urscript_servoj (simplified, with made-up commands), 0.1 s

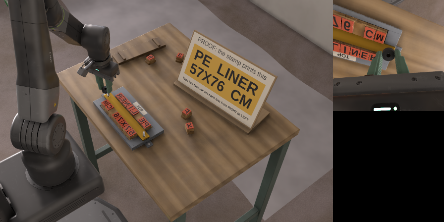R joints -40 27 116 0 37 -164, 355 165 74, 1 0 -100, -42 91 0, 25. Torso joints 429. Base. Camera -72 -790 1114, 39 53 -75, 81 -59 0
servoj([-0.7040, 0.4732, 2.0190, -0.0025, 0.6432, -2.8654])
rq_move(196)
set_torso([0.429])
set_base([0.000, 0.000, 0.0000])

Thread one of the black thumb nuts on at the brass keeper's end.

servoj([-0.7003, 0.4819, 2.0107, -0.0024, 0.6428, -2.8684])
rq_move(210)
